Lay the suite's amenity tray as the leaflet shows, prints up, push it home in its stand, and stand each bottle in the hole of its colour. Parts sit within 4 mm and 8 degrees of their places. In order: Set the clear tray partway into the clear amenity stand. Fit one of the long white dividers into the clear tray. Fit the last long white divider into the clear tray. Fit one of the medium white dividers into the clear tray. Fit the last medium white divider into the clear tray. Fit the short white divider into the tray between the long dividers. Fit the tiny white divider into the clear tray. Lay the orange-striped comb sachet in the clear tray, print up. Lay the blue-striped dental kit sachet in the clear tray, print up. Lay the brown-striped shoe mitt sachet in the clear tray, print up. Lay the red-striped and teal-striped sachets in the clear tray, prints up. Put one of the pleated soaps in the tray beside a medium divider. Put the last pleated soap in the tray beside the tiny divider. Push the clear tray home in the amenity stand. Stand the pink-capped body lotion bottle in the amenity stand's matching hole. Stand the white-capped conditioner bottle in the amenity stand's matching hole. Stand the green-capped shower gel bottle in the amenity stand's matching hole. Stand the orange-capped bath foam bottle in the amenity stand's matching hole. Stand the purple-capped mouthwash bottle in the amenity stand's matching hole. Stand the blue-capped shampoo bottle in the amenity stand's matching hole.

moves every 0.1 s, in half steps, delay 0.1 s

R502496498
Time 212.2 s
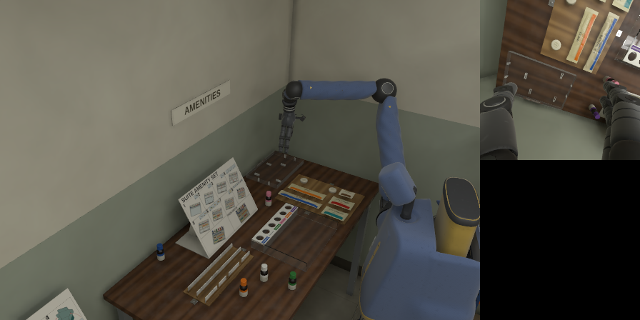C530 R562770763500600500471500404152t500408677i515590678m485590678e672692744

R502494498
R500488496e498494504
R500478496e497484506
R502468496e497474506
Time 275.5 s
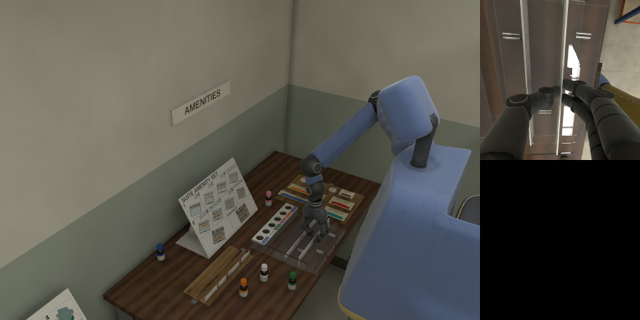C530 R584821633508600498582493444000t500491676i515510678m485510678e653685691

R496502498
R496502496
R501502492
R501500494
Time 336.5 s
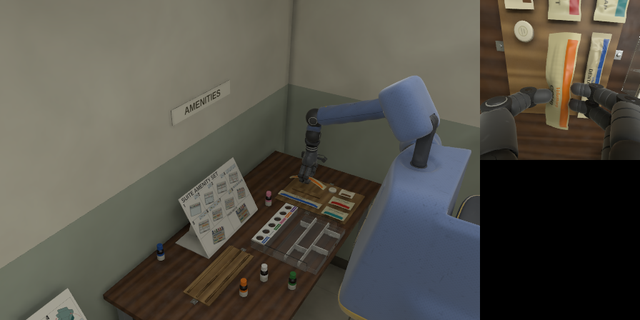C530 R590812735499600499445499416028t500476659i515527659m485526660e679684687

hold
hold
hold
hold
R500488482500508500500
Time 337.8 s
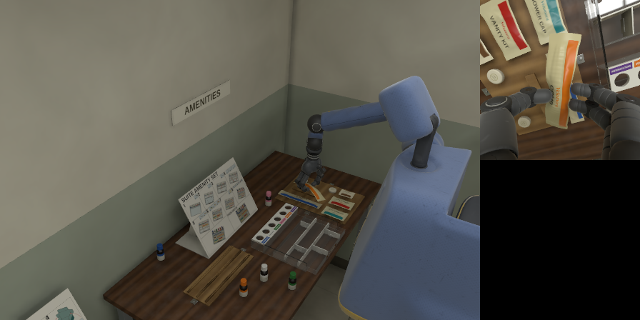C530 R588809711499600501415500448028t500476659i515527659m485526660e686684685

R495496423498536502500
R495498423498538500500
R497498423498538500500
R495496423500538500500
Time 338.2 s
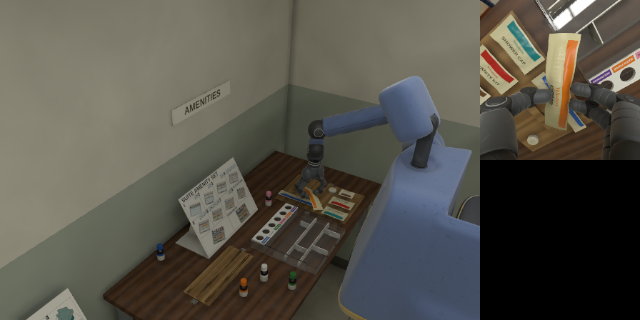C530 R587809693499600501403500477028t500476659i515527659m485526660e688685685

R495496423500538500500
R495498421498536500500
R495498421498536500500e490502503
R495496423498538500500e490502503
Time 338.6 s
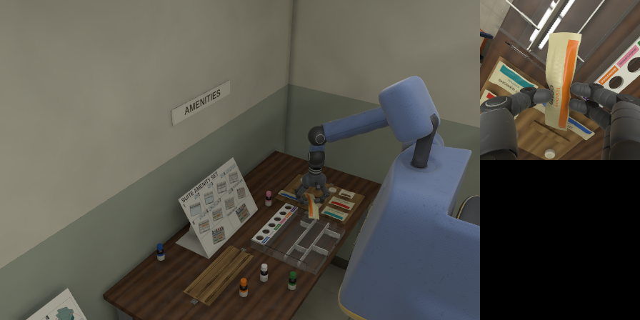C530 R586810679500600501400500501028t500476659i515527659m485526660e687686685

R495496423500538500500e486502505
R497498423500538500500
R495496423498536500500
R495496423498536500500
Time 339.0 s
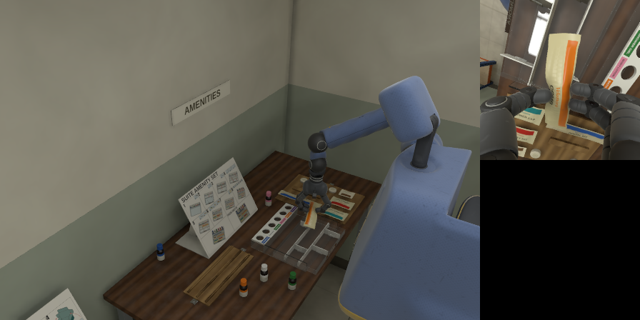C530 R585809663500600502404499529028t500476659i515527659m485526660e683687686

R496500425498538500500
R496510433498534498500
R497522446500526498500
R499530466500514500500
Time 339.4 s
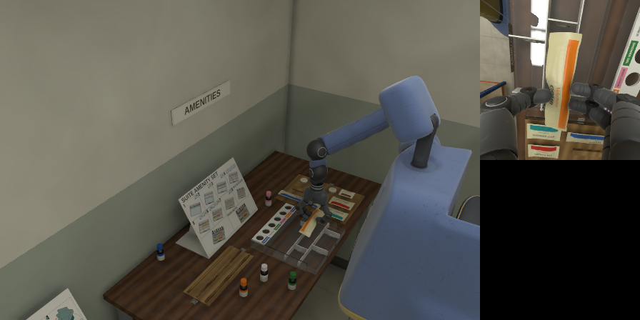C530 R584812648501600502416500554028t500476659i515527659m485526660e674690688

R499530486e496510500
R500518496e502500500
hold
hold
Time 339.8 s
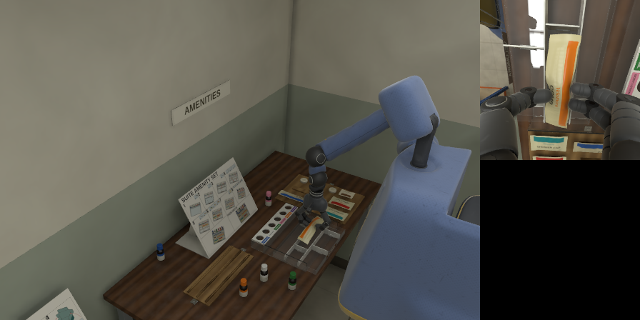C530 R584817646501600501417500555028t500476659i515527659m485526660e672691688

hold
hold
hold
hold
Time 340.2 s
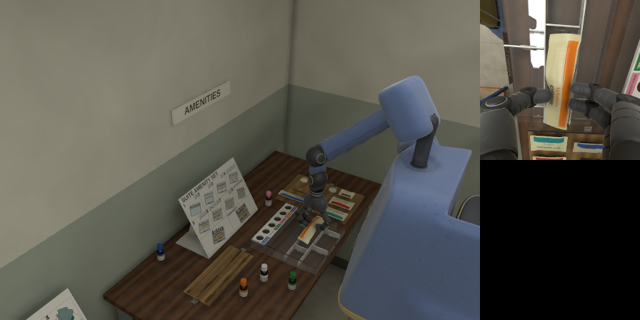C530 R584817646501600501417500555028t500476659i515527659m485526660e672691688

hold
hold
hold
R502500498498500502500
R500504498498498502500
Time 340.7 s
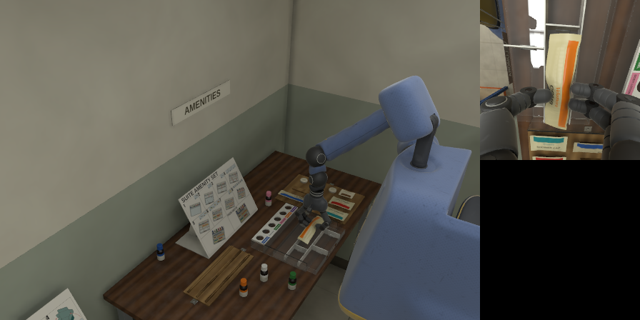C530 R584817646500600501417500555028t500476659i515527659m485526660e673691688

R500510498498496502500
R500514498498496502500
R502520498498498502500
R502524496
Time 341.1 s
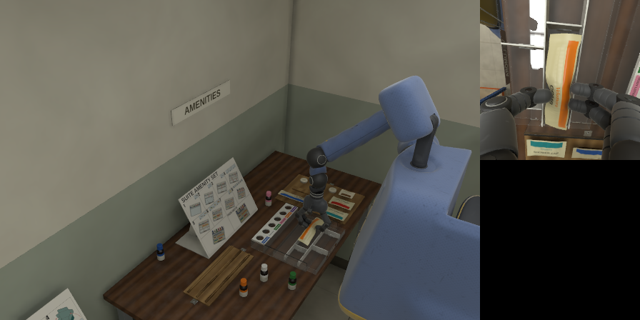C530 R584820646499600499415500553028t500476659i515527659m485526660e674692687

R502522496
R502516496
R502508496
hold
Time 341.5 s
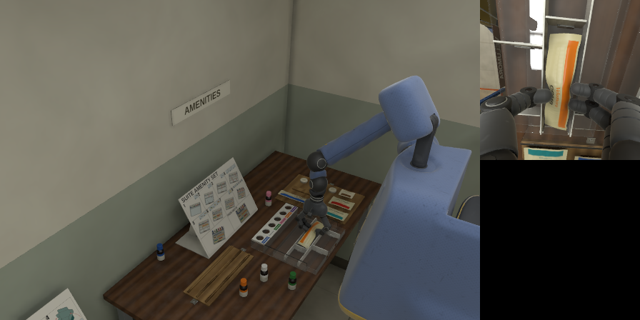C530 R584825646499600499415500553028t500476659i515527659m485526660e674694687

hold
hold
hold
hold
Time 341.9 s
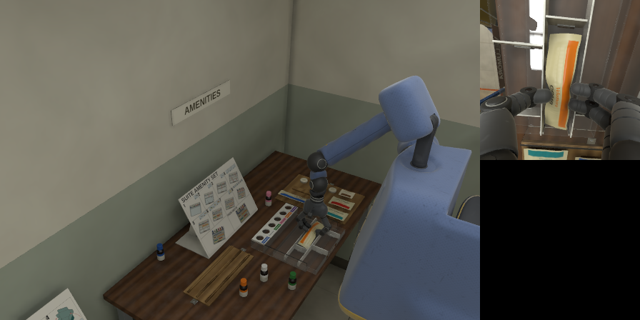C530 R584825646499600499415500553028t500476659i515527659m485526660e674694687

hold
hold
R500498496
hold
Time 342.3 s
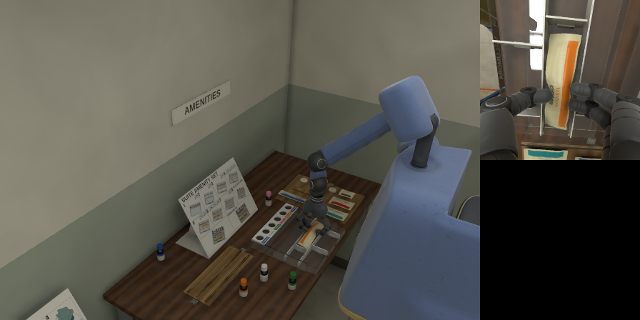C530 R584825646499600499415500553028t500476659i515527659m485526660e674694687

Ri500500501
R500492498t500496501i500503502m500503501
R500488498t500490503i500507503m500508503
R500488498t500487504i500509504m500510504
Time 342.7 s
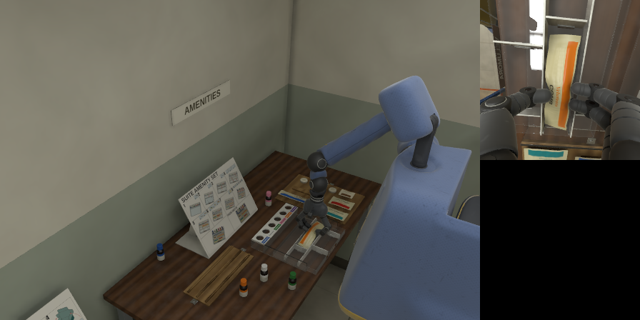C530 R584824646499600499415500553032t500473659i515528661m485528660e674694687

R500484496i500507503
R500466496
R500448496502500498500i500502500
R500448496
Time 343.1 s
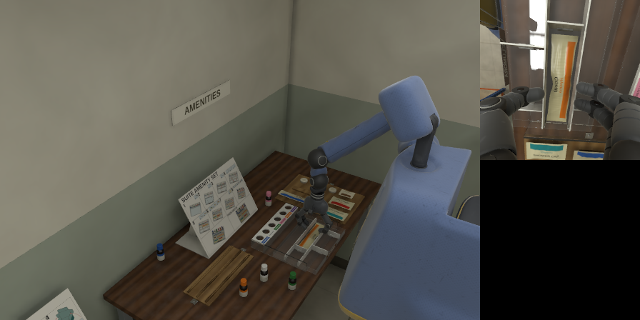C530 R584819646499600499415500553052t500462663i515536664m485536664e675693687

R498458498
R500476498
R500490498
hold
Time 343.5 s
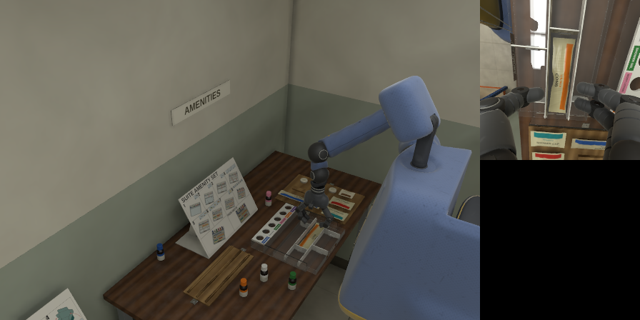C530 R584812646500600499415500553053t500462663i515537664m485537664e676690687

hold
hold
hold
hold
hold
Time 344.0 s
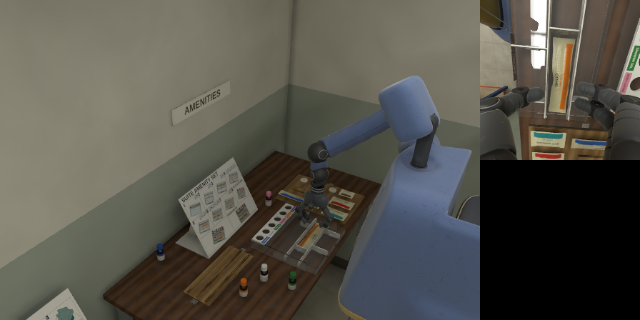C530 R584812646500600499415500553053t500462663i515537664m485537664e676690687

hold
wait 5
R499498512502490500500t500503497
R497498530502478500500t500505497i500497499m500497499e510492497
R496498546500470500500t500503496i500497496m500497496e516486497
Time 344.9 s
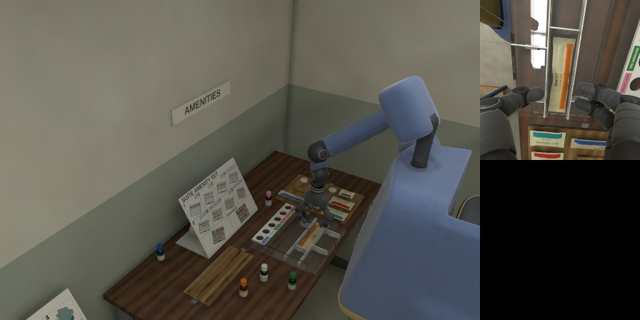C530 R584812647500600500414500551052t500463662i515537664m485537664e676690687

R493498554500464500500t500502499i500497499m500497499
R493500558500462500500t500507498i500494499m500494499
R495498560502462500500t500499500i500499499m500500499
R495498560502462500500t500499501i500498498m500499498
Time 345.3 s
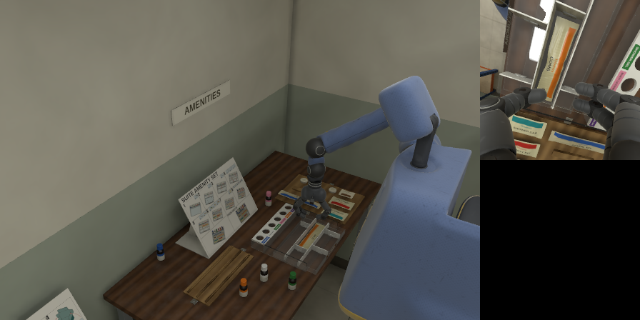C530 R583813659500600499404500528042t500468659i515533662m485532662e678688687

R493498558502460500500t500496501i500502499m500502499
R493498558502460500500t500498500
R493498558502462500500
R493498560502462500500
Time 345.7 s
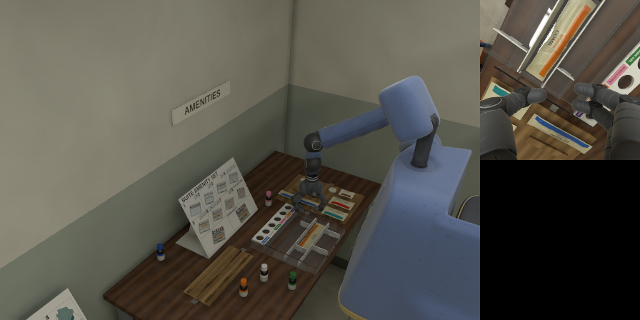C530 R581813674500600500400500495045t500466659i515533660m485533660e680687687

R493500558502462500500
R495500558502462500500
R495498558502462500500e494494501
R493498558502462500500e490490503
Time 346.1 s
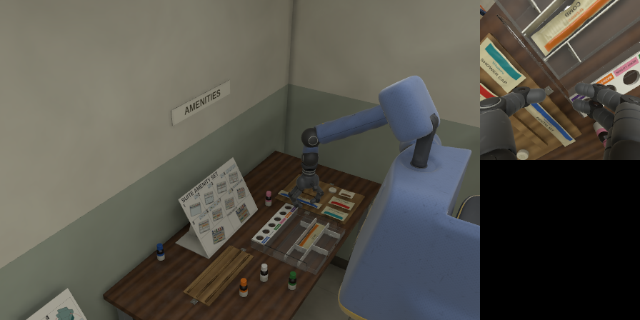C530 R580814687500600500406500467045t500465659i515533660m485533660e679687687

R493498558502460500500
R493498560502460500500
R495496560502462500500
R495498560502462500500
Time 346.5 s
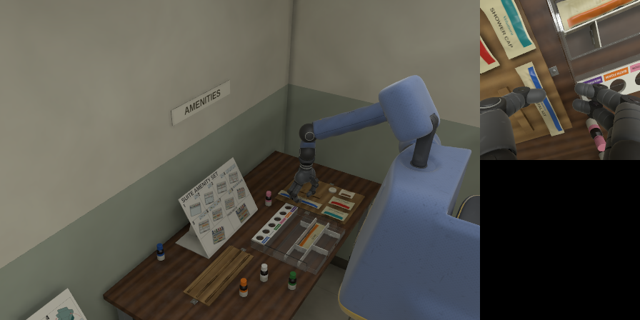C530 R578814698500600500417500444045t500465659i515533660m485533660e677686687

R495498556502462500500
R494498552502466500500
R494498546502470500500
R495500532502478500500
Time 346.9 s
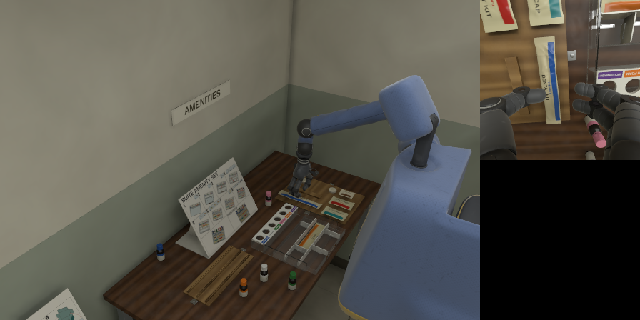C530 R577814712500600500438500422045t500465659i515533660m485533660e673686688

R498504520502486500500
hold
R500500500502498500500
R500496498
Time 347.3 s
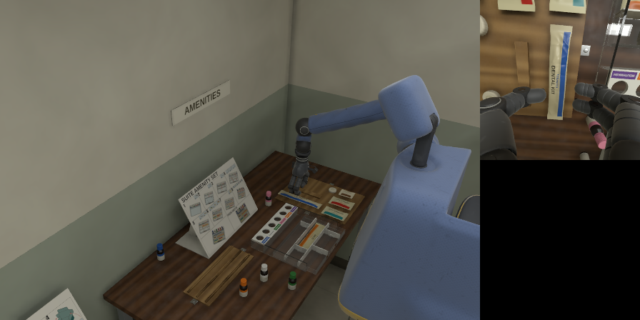C530 R576815716500600500445500416045t500465659i515533660m485533660e672686688

hold
R500500498
R504516498
R508534499
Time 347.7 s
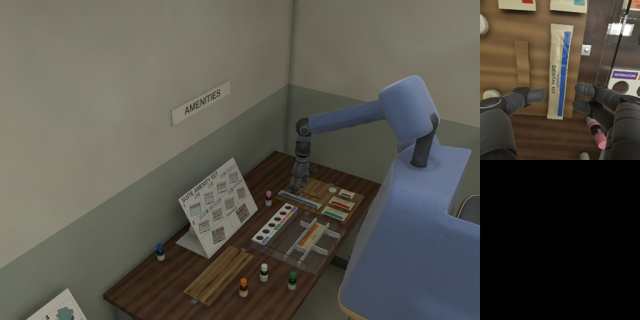C530 R576816716500600501446500416045t500465659i515533660m485533660e671686688

R510544499498502500500
R510546499e484514503
R506538497
R502528496
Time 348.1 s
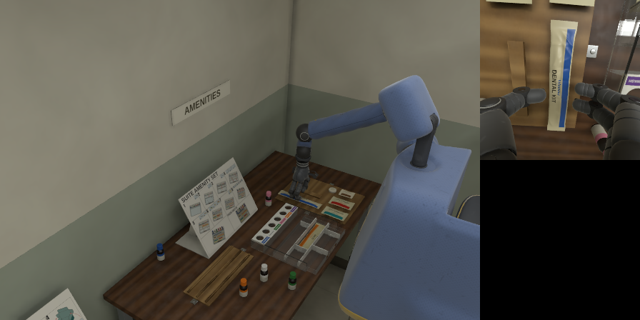C530 R578826717500600499445500417045t500465659i515533660m485533660e669689689

R502520496
R502516496
R502508498
R500500498
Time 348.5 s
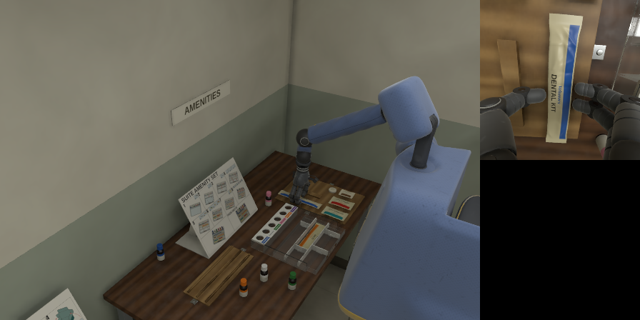C530 R578831717500600499445500417045t500465659i515533660m485533660e668691689

hold
hold
R500498498t500502500i500495500m500495500
Rt500510500i500488500m500488500
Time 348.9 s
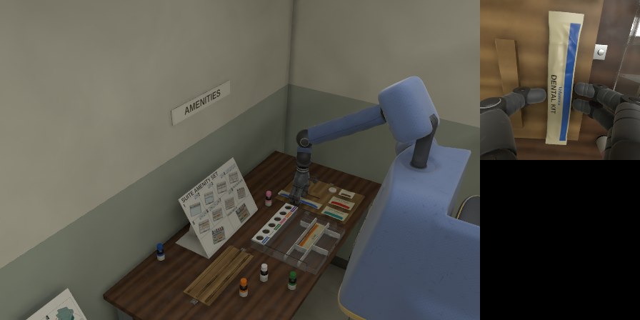C530 R578831717500600500445500417044t500466659i515532660m485532660e668691689

R502498498t500511500i500488500m500488500
Rt500502499i500500499m500500499
R502496500t500501499i500500499m500500499
R502496500t500501499
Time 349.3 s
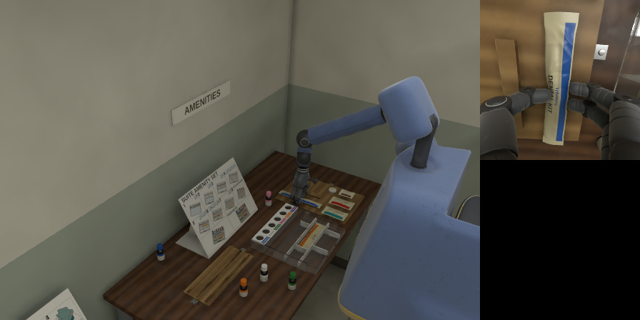C530 R578832717500600500445500417029t500473659i515525660m485524660e668691689

hold
R502494498
Ri500499500m500498500
R500494498t500501500
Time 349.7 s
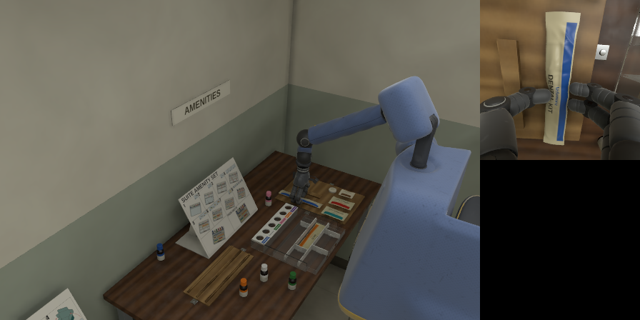C530 R579831717500600500445500417027t500474658i515524660m485524660e668691689

Ri500499500
Rt500501500i500499500
Rt500501500
Ri500499500
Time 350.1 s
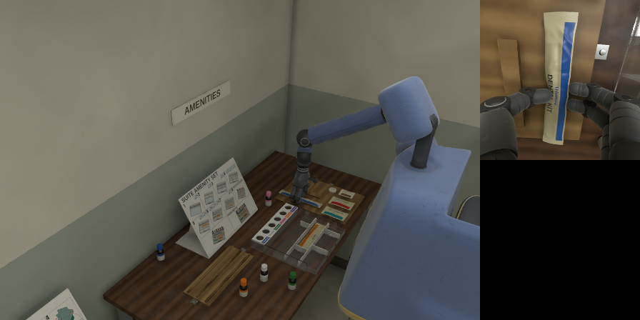C530 R579831717500600500445500417026t500475658i515523660m485523660e668691689

R500494496m500499500
R500492496
R500488498
R502482498i500499500
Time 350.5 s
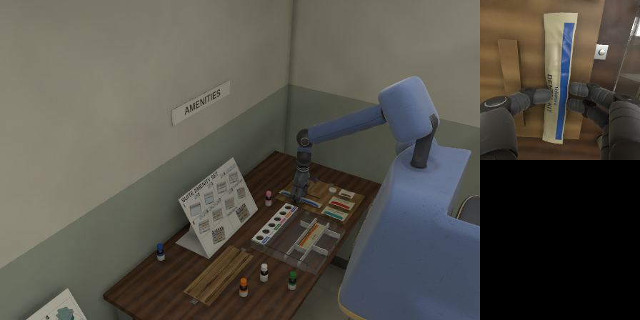C530 R579830717500600500445500417025t500475658i515523660m485522660e669691689

R502478496
R500470496
R500462498t500501500
R500454498
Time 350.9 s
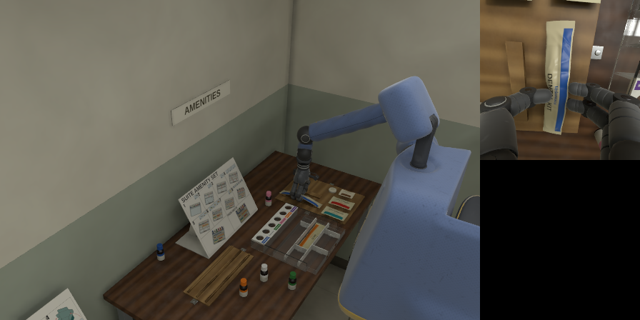C530 R579825717500600500445500417025t500475659i515522660m485522660e671689688

R498450498
R498450496
R500456496498500500500
R502464498e500486500
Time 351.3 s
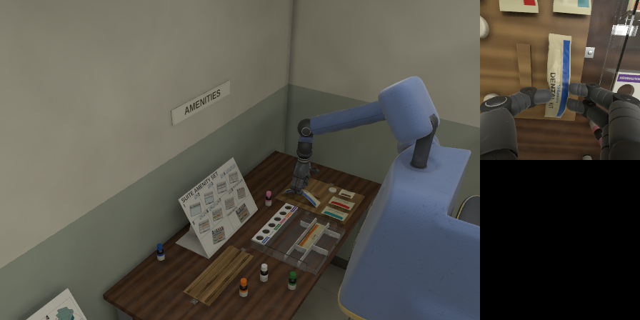C530 R579816717500600500445500417024t500476659i515522660m485522660e673687688

R500470498
R498480498t500501500
R500492496
hold
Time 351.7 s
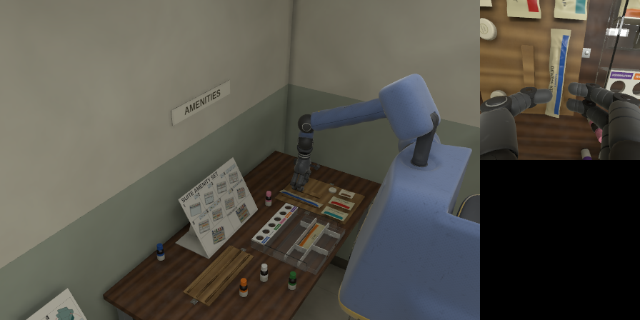C530 R579811717500600499445499417023t500476659i515522660m485522660e674684688

hold
R506506503502504500500
R511514509502508500500t500498500i500502500m500502500
R511516507502508500500t500493500i500507500m500507500
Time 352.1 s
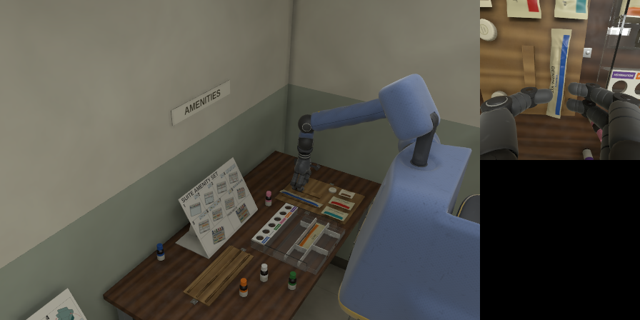C530 R580813719500600499442499418024t500476659i515522660m485522660e675685688

R506512505t500490500i500509500m500510500
R502506500502502500500i500508500
hold
hold
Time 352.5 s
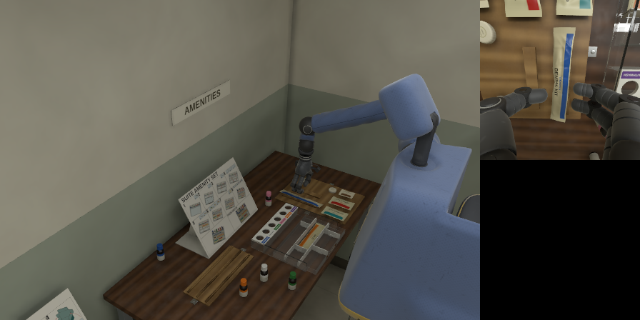C530 R581816720500600500441500419042t500467659i515532660m485532660e674685688

hold
hold
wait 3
R500518496496500502500
R500538496492500505500
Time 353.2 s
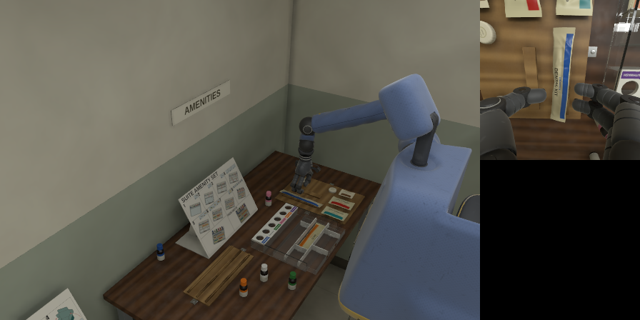C530 R581816720500600500441500419044t500466659i515532660m485532660e675685688

R500550496492500505500
R500550496494500505500
R500542496495500506500
R502530496498500504500
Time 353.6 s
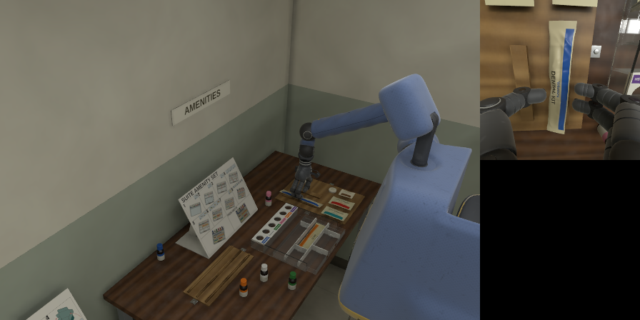C530 R580827719496600494441493420044t500466659i515532660m485532660e672690688

R500518496
R500516496
hold
R500506496
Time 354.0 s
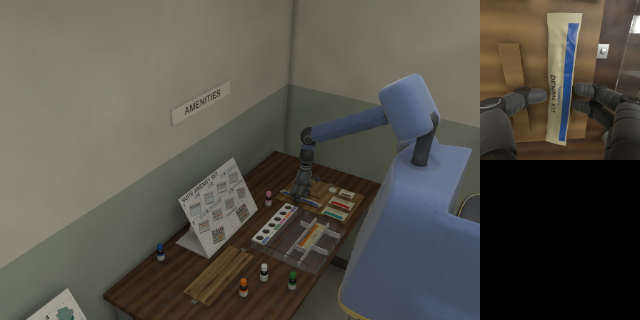C530 R580831719495600494441492420043t500466658i515532660m485532660e672692688

hold
hold
Rt500500501
Rt500505501i500492500m500492500
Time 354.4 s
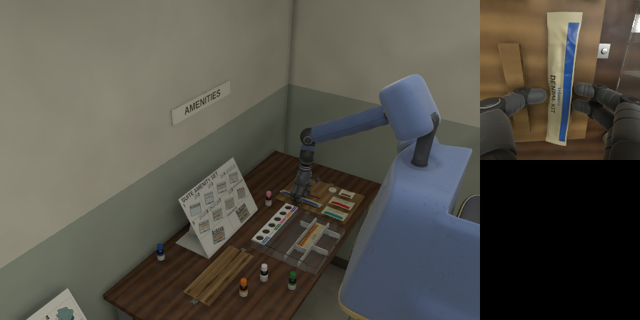C530 R580831719496600495441493420043t500466658i515532660m485532660e671692688

R499506492t500509501i500488500m500488500e490500503
R495506490t500513500i500488500m500499500
R495506490t500502499i500500499m500499499
R499502492t500499499i500501500m500500499
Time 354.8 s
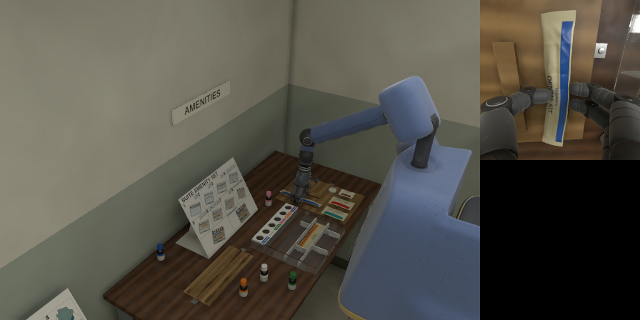C530 R579832718495600494441492420027t500476659i515524660m485527660e670691688

hold
R501496494m500498500
Rt500500501
R500494496i500499500
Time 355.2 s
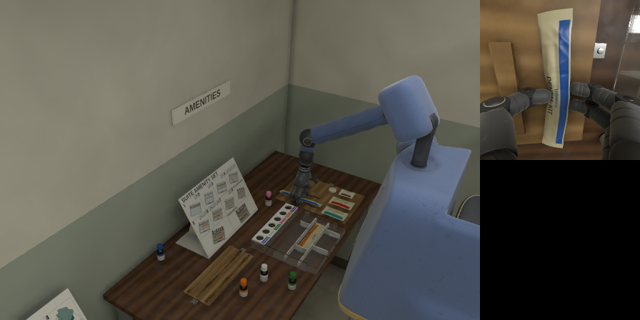C530 R579832717495600493441492420029t500474657i515525660m485526659e670691688

Rm500499500
hold
Rt500501500i500499500m500499500
hold
Rm500499500
hold
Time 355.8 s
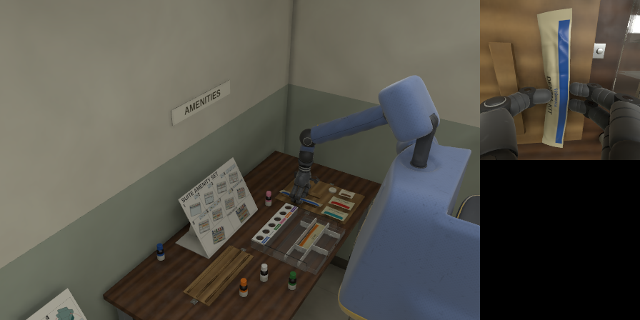C530 R579832717495600493441492420027t500475658i515524660m485525660e671691688

Ri500499500m500499500
Rt500501500
R500494498
Rm500499500
R500494496
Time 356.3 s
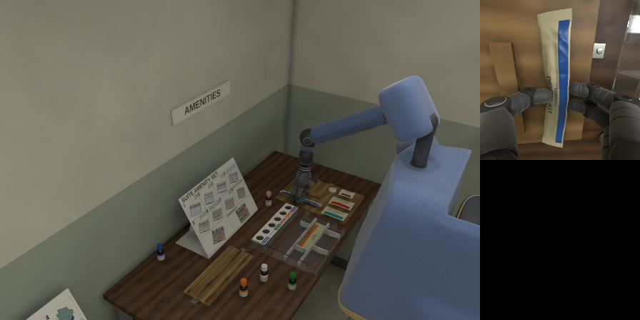C530 R579832717495600493441492420026t500475658i515523660m485524660e671691688

Ri500499500
Rt500501500m500499500
hold
hold
Rt500502499m500499500
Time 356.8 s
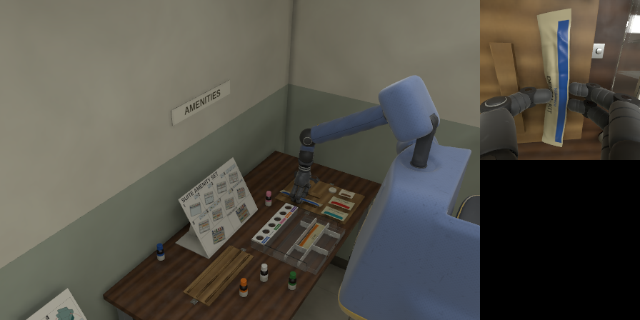C530 R579832717495600493441492420025t500475659i515523660m485523660e671691688

Ri500499500
hold
Rm500499500
R500494498i500499500
hold
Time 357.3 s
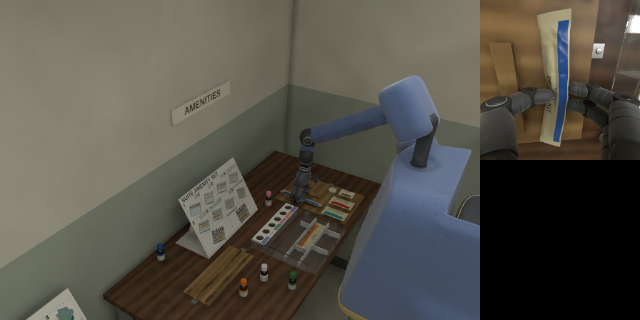C530 R579832717495600493441492420023t500477658i515522660m485523660e671691688

Rt500501500m500499500
Ri500499500
hold
Rt500501500
Ri500499500m500498500
hold
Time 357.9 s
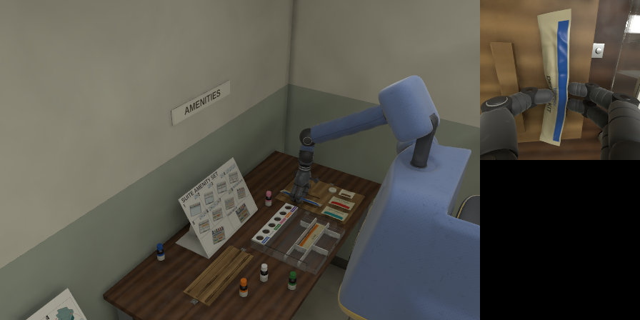C530 R579831717495600493441492420022t500477658i515521660m485522660e671691688

R500494496t500501500
R500490496
R502484498t500502500i500499500
R502478498502500498500
R500470496m500499499
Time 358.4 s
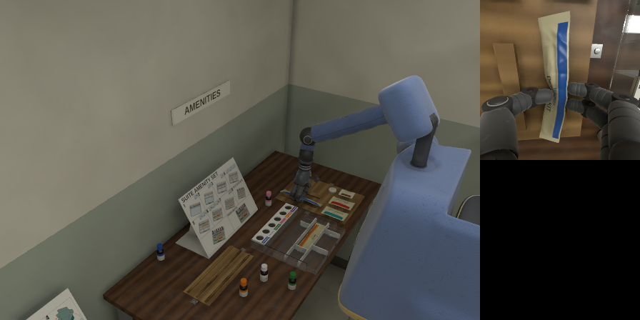C530 R579829717496600494441492420020t500479658i515520660m485521660e672690688

R498464496502500498500m500498499
R500456498504500496500i500499500
R500448498504500496500t500501499
R500450498504500496500i500498500
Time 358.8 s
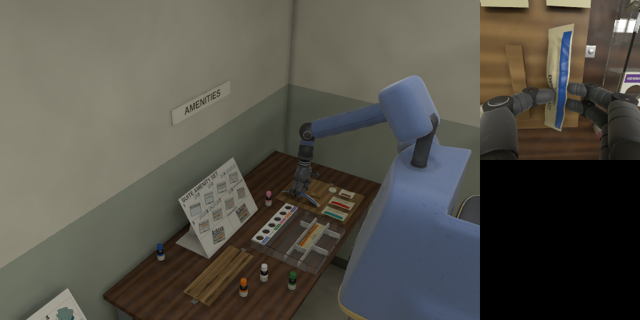C530 R579822717497600496441495419019t500479658i515520660m485520659e673688688

R498456498
R498462496502500496500t500501500
R500466496m500499500
R500478498502500498500
